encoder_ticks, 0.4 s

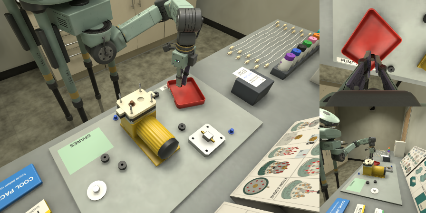R joints -72 107 67 117 64 102 128, 607 64 76, 0 0 -100, 2 -100 0, 9. Torso joints 599. Base. Camera 879 -473 574, -38 56 -74, 81 58 2
1229,3261,2813,3374,2780,3209,3506,9,599,0,0,2048

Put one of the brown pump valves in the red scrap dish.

1227,3244,2833,3391,2802,3194,3502,7,599,0,0,2048
